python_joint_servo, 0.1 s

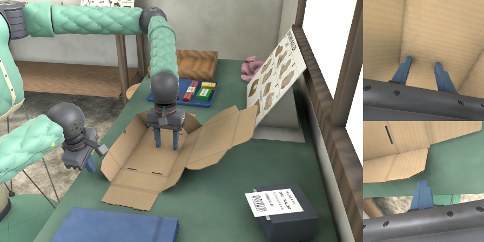R joints 58 58 -63 128 84 -80 65, 599 -178 34, 0 34 -94, -1 -94 -34, 0. L joints 87 28 -96 100 86 -84 -19, 766 13 15, 0 1 -100, -100 1 0, 47. Torso joints 549. Base. Camera 1055 -878 650, -22 83 -51, 97 25 -1
right.servo_j([1.004, 1.019, -1.098, 2.238, 1.465, -1.404, 1.134])
right.gripper.move(0.000)
left.servo_j([1.524, 0.493, -1.673, 1.740, 1.493, -1.461, -0.329])
left.gripper.move(0.047)
torso.move(0.549)
base.move(0.000, 0.000, 0.000)

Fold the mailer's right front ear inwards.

right.servo_j([1.022, 0.996, -1.090, 2.188, 1.482, -1.421, 1.106])
left.servo_j([1.510, 0.491, -1.681, 1.735, 1.481, -1.446, -0.330])
torso.move(0.548)
